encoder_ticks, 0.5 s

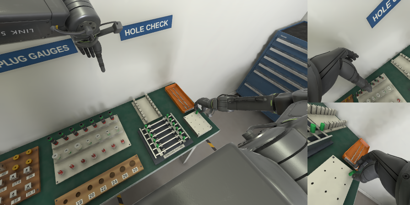R joints 7 80 -54 88 19 -5 64, 402 -496 892, 6 1 -100, 100 2 6, 16, tips 13 25 105, 20 53 106, 5 53 105, -8 34 55, -18 33 50. L joints 120 6 -110 85 -95 69 -99, 562 -65 1278, 0 0 -100, -100 0 0, 81, tips 13 10 103, 18 -89 104, 3 -90 105, -11 -90 102, -24 -88 86. Torso joints 893. Base. Head -29 52. Camera 120 -39 1556, 54 -30 -79, -48 -88 0
2124,2962,1433,3044,2267,1994,2780,16,13,25,105,20,53,106,5,53,105,-8,34,55,-18,33,50,3416,2112,795,3011,965,2831,924,81,13,10,103,18,-89,104,3,-90,105,-11,-90,102,-24,-88,86,893,0,0,2048,1723,2635

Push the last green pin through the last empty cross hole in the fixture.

2159,2959,1398,3032,2287,1998,2763,15,13,25,105,20,53,106,5,53,105,-8,34,55,-18,33,49,3416,2112,795,3011,965,2831,924,81,13,10,103,18,-89,104,3,-90,105,-11,-90,102,-24,-88,86,893,0,0,2048,1723,2635
